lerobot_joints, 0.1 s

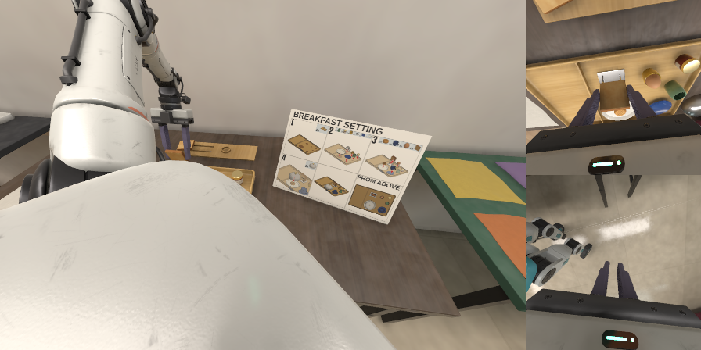R joints 79 96 -70 132 -83 97 10, 289 -391 1009, 0 0 -100, 44 -90 0, 18. L joints -34 124 -54 65 -7 74 -20, 157 672 943, -26 -29 -92, 74 -67 -1, 63. Torso joints 397. Base. Head 54 46. Camera 117 66 1368, 41 57 -72, 81 -58 0
{"right_j1.pos": 79.4, "right_j2.pos": 95.8, "right_j3.pos": -69.7, "right_j4.pos": 131.7, "right_j5.pos": -82.7, "right_j6.pos": 96.9, "right_j7.pos": 10.1, "right_grip.pos": 14, "left_j1.pos": -33.7, "left_j2.pos": 123.9, "left_j3.pos": -53.7, "left_j4.pos": 65.2, "left_j5.pos": -7.1, "left_j6.pos": 73.6, "left_j7.pos": -19.8, "left_grip.pos": 49, "t1.pos": 397.3, "forward.pos": 0.0, "left.pos": 0.0, "turn_left.pos": 0.0, "pan.pos": 54.4, "tilt.pos": 45.9}

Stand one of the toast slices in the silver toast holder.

{"right_j1.pos": 79.5, "right_j2.pos": 95.8, "right_j3.pos": -69.7, "right_j4.pos": 131.7, "right_j5.pos": -82.7, "right_j6.pos": 96.9, "right_j7.pos": 10.1, "right_grip.pos": 14, "left_j1.pos": -38.6, "left_j2.pos": 121.7, "left_j3.pos": -50.5, "left_j4.pos": 61.0, "left_j5.pos": -8.0, "left_j6.pos": 80.7, "left_j7.pos": -20.1, "left_grip.pos": 49, "t1.pos": 397.0, "forward.pos": 0.0, "left.pos": 0.0, "turn_left.pos": 0.0, "pan.pos": 54.4, "tilt.pos": 45.9}
